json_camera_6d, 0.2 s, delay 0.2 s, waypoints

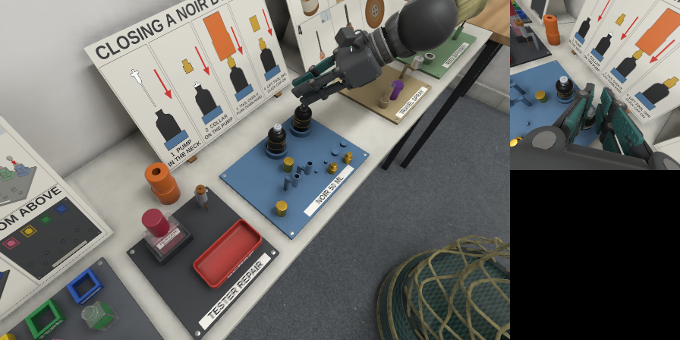R 106 -168 597, -74 31 60, 10 -83 55, 14. Base. Camera 524, -2 -56 -83
{"arm": {"position": [0.106, -0.168, 0.597], "rotation": [-0.665, -0.471, -0.579, 0.103, -0.827, 0.553], "gripper": 0.014}, "base": [0.000, 0.000, 0.000]}

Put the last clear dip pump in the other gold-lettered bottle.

{"arm": {"position": [0.106, -0.158, 0.612], "rotation": [-0.665, -0.470, -0.581, 0.100, -0.826, 0.555], "gripper": 0.010}, "base": [0.000, 0.000, 0.000]}
